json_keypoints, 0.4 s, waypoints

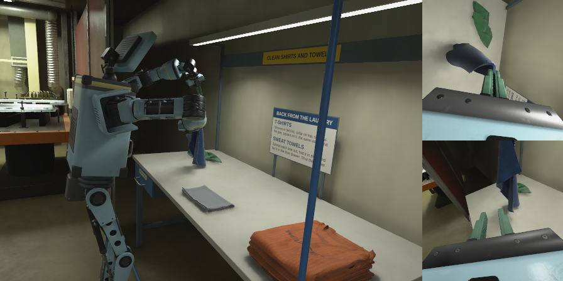R 433 -35 1124, 32 87 -37, 94 -34 -1, 25. L 629 188 1320, 50 18 -85, 86 -15 48, 3. Base. Camera -291 -1533 1404, 50 84 -20, 86 -50 6
{"right": {"points": [395.4, -139.6, 1168.4, 412.3, -26.9, 1124.6, 454.6, -42.4, 1124.3]}, "left": {"points": [568.5, 166.3, 1421.7, 638.5, 186.6, 1325.7, 618.7, 190.2, 1314.8]}, "base": [0.0, 0.0, 0.000]}

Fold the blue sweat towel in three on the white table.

{"right": {"points": [399.9, -146.3, 1142.9, 412.0, -33.3, 1098.3, 455.0, -47.0, 1098.1]}, "left": {"points": [550.9, 162.7, 1373.2, 618.9, 182.1, 1275.7, 601.5, 184.0, 1266.0]}}
